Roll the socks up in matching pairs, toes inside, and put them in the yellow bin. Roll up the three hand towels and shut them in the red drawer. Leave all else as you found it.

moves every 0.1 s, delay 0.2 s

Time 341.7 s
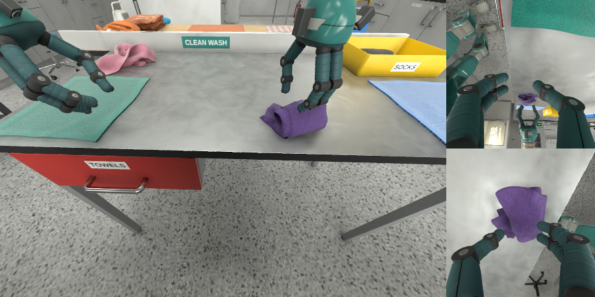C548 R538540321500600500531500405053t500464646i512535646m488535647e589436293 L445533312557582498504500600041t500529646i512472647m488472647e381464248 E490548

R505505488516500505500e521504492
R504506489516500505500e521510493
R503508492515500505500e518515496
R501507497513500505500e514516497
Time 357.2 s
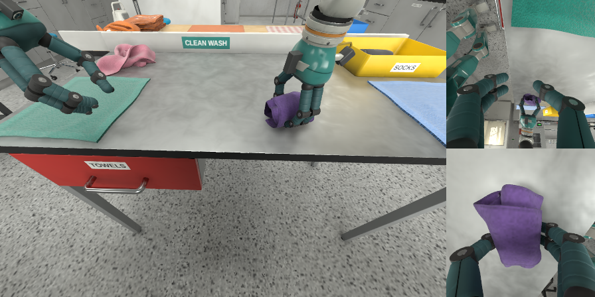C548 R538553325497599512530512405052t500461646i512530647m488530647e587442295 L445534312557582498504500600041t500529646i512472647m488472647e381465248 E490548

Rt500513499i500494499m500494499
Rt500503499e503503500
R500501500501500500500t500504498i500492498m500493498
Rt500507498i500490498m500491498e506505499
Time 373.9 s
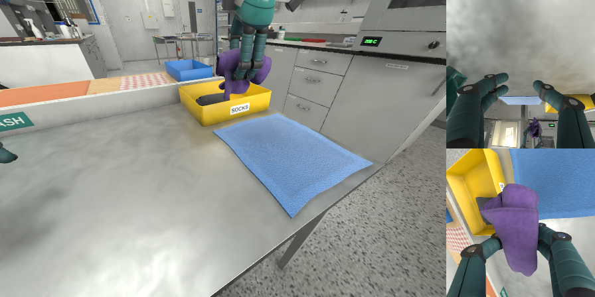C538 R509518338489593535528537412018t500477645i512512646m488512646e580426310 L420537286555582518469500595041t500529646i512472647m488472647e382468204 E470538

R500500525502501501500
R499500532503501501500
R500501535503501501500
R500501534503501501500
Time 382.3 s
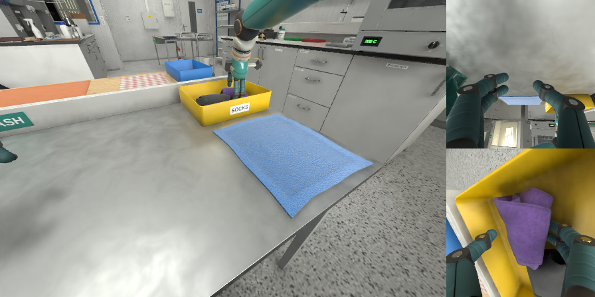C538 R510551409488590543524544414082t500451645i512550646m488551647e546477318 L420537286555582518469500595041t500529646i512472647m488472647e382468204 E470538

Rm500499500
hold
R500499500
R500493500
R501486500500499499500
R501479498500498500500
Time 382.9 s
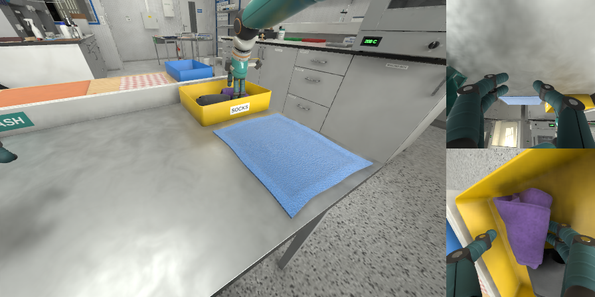C538 R510550409488590542524544413081t500451645i512549646m488549647e545478318 L420537286555582518469500595041t500529646i512472647m488472647e382468204 E470538

R501475496500498500500
R502473495500498500500
R502474493e518471502
R502476490499498500500e516472501
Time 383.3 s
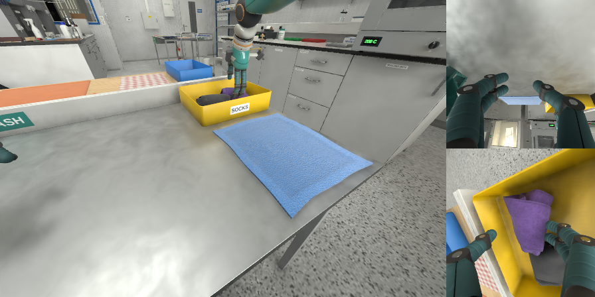C538 R510542408487590542526544414081t500451645i512549646m488549647e552469320 L420537286555582518469500595041t500529646i512472647m488472647e382468204 E470538

R501477487
R500478483498498499500
R498481480
R498485483498498499500
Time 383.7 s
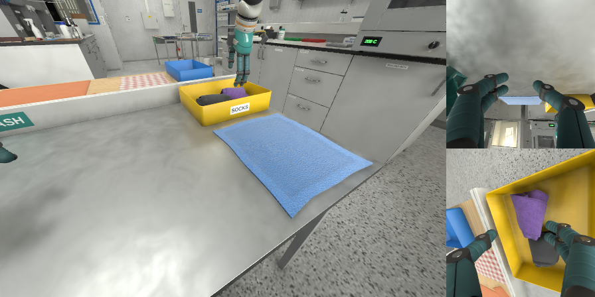C538 R511531403486590541528544414080t500451645i512549646m488549647e560457320 L420537286555582518469500595041t500529646i512472647m488472647e382468204 E470538

R498490487
R499495493
hold
hold
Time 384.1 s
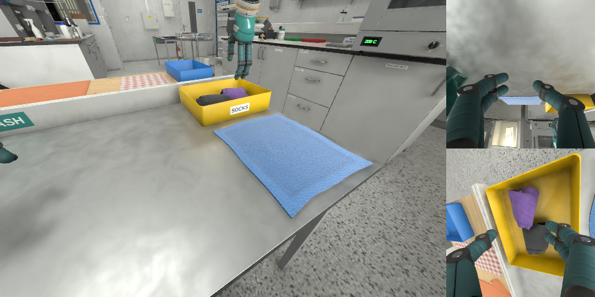C538 R511525396487591539531541414080t500451645i512549646m488549647e565450320 L420537286555582518469500595041t500529646i512472647m488472647e382468204 E470538

hold
hold
B498497500
B496492500
B494488500
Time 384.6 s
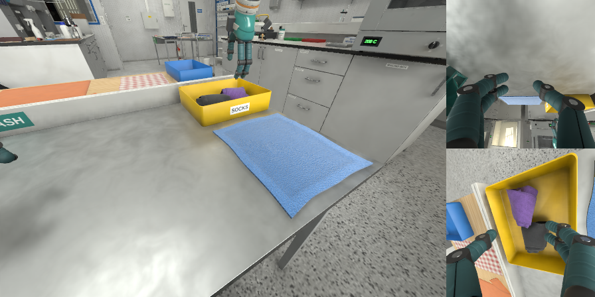C538 R510524395487591538531541414080t500451645i512549646m488549647e565449319 L420537286555582518469500595041t500529646i512472647m488472647e382468204 E470538

B492485500
B491481500
B489478500
B487475500
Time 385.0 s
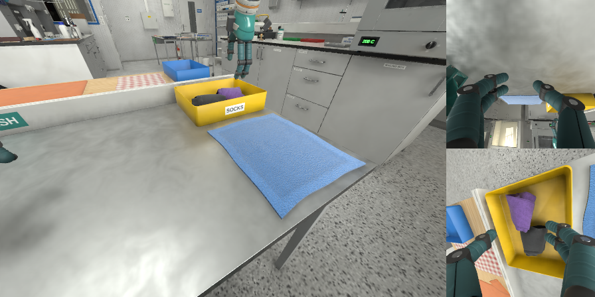C538 R510524395487591538531541414080t500451645i512549646m488549647e565449319 L420537286555582518469500595041t500529646i512472647m488472647e382468204 E470538

B486472499
B485469499
B484467500
B482465500
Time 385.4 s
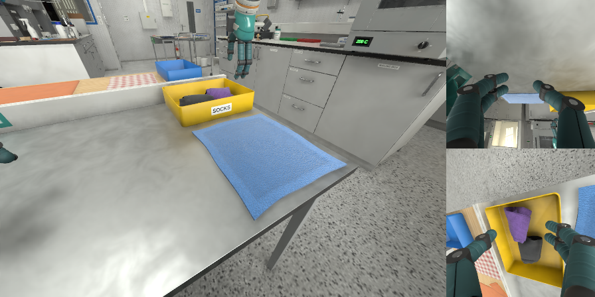C538 R510524395487591538531541414080t500451645i512549646m488549647e567449320 L420537286555582518469500595041t500529646i512472647m488472647e384468204 E470538

B482464500
R501500499 B481463500
B481463500
B481462499
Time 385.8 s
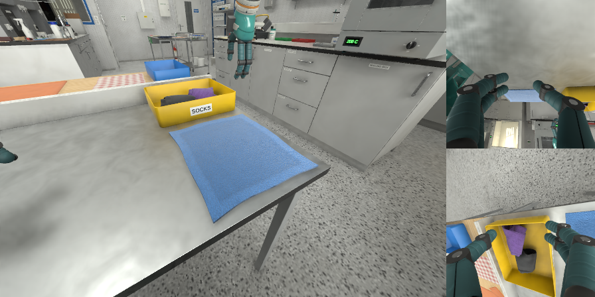C538 R510524395487591538531541414080t500451645i512549646m488549647e565449320 L420537286555582518469500595041t500529646i512472647m488472647e382468204 E470538

B481462499
B481462500
B481463500
B482465500
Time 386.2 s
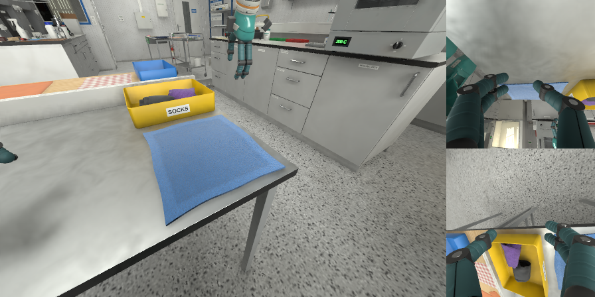C538 R511525395487591538531541414080t500451645i512549646m488549647e566449319 L420537286555582518469500595041t500529646i512472647m488472647e382468204 E470538

B483467500
B485469500
B486471499
B487474499
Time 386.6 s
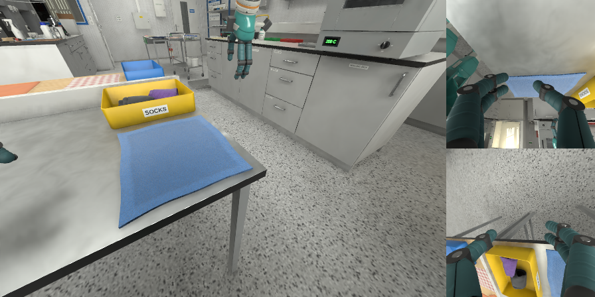C538 R511525395486591538531541414080t500451645i512549646m488549647e565449319 L420537286554582518469500595041t500529646i512472647m488472647e382468204 E470538

B488477500
B490480500
B491483500
B493487500
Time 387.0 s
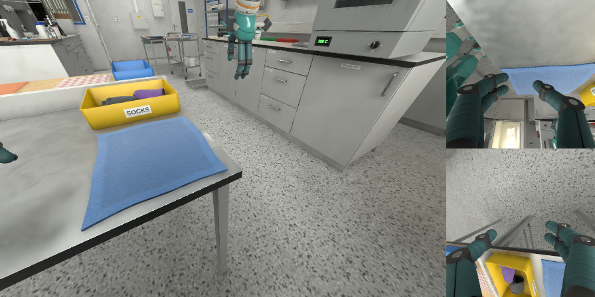C538 R510525395486591538531541414080t500451645i512549646m488549647e565449319 L420537286554582518469500595041t500529646i512472647m488472647e381468204 E470538

B495491500
B498494500
hold
hold
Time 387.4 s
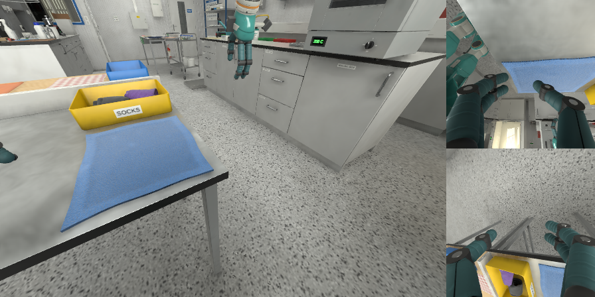C538 R510525395486591538531541414080t500451645i512549646m488549647e565449319 L420537286554582518469500595041t500529646i512472647m488472647e381468204 E470538

hold
hold
hold
hold
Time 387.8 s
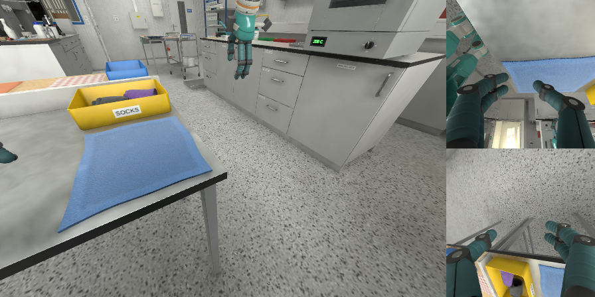C538 R511525395487591538531541414080t500451645i512549646m488549647e566449319 L420537286555582518469500595041t500529646i512472647m488472647e382468204 E470538

hold
hold
E504501
E524508
E554518
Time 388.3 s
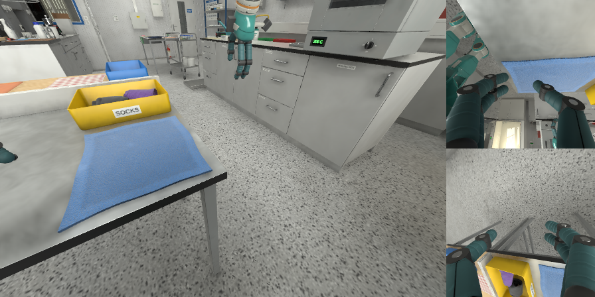C538 R511525395487591538531541414080t500451645i512549646m488549647e566449319 L420537286555582518469500595041t500529646i512472647m488472647e382468204 E470538

E584528
E598532
E592530
E565521
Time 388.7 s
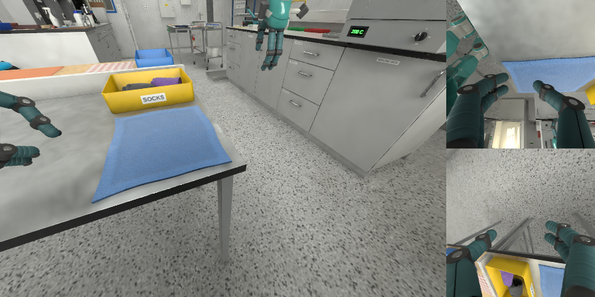C540 R533524393492591540519541411080t500451645i512549646m488549647e577448310 L429536297556582510482500598041t500529646i512472647m488472647e380467220 E478541

hold
hold
hold
hold
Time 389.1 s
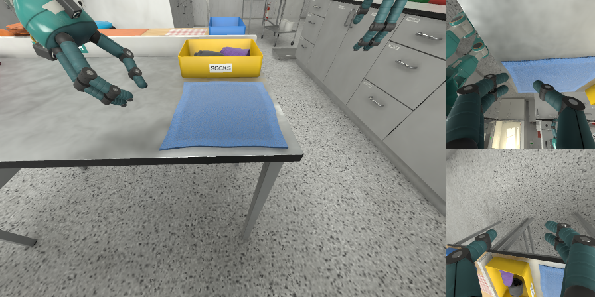C547 R591521371507591540485541410080t500451645i512549646m488549647e602446278 L459534320556582489520500598041t500529646i512472647m488472647e385465267 E499548

hold
hold
R490500495t500498500i500502500m500502500 L503500504501499501500t500501500i500499500m500499500
R479500490499499501500t500495500i500504500m500505500 L506500508502498503500t500509500i500490500m500491500
R468500486498497502500 L508499512504497505500t500518500i500482500m500482500
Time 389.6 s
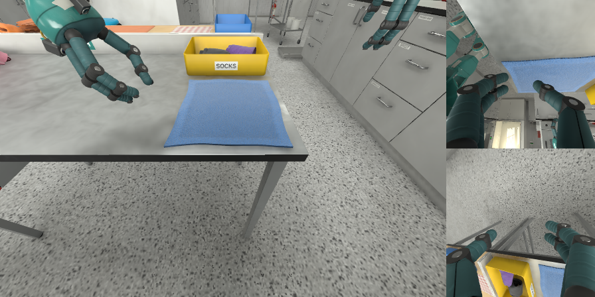C548 R593521370508591540484541410080t500451645i512549646m488549647e603445276 L460534320556582488521500598041t500529646i512472647m488472647e386465269 E500548

R460501482498497502500i500503500m500503500 L510500515505496507500t500523500i500477500m500477500
R457502480498497502500e495488500 L512500515505496507500
R459504481498496502500e492489502 L511500514505495507500
R460504482498496503500 L511500512505495507500
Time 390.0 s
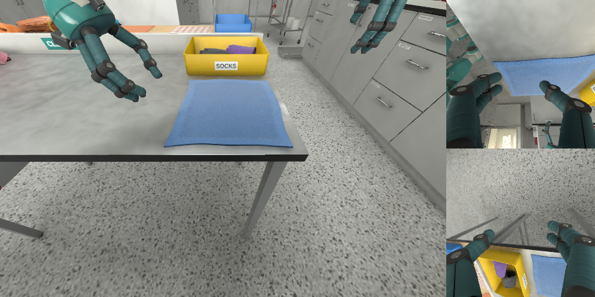C548 R582521365505592539485539409088t500447645i512552647m488552647e603442276 L463534325552585493518497598063t500541646i512461647m488461647e389463272 E500548

R462504482498497503500 L511501511505496507500
R465506482498497502500 L511502509505496507500
R466507483498497502500 L511501509505495507500
R467507484498497503500e490498505 L511501507505496507500
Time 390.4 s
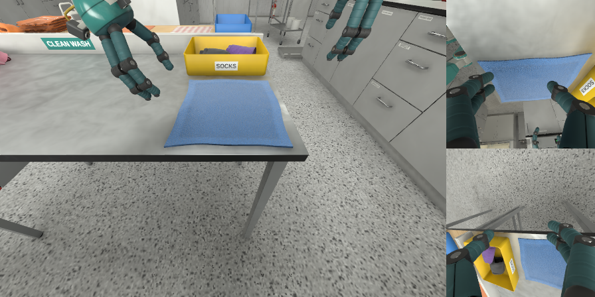C548 R563523355499593536489536407089t500446645i512553647m488553647e600439277 L468534331541591504512490599089t500554646i512448647m488448647e395460276 E500548

R469508485498496503500e490499505 L510502505505496507500
R471509485497496503500e491501505 L510502504505496507500
R473510485497497503500 L510502504505495507500
R474510486498497502500 L511502503505495507500e517490508
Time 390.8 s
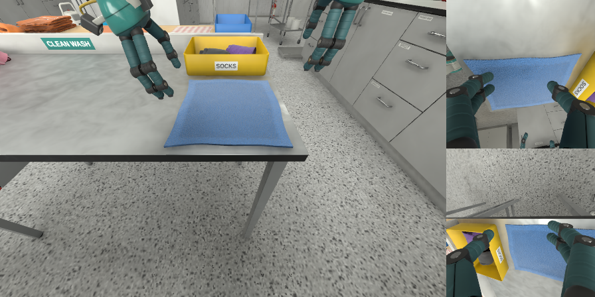C548 R548526348494594533492533406089t500446645i512553647m488553647e596438279 L473535334531594513506484598089t500554646i512448647m488447647e401457280 E500548

R476511486498497502500 L510502501505496507500e517490507
R477512486498496503500 L509503500504497506500e516494507
R479513487498496503500 L509507499503497505500
R481513489498497502500 L509511498501498504500
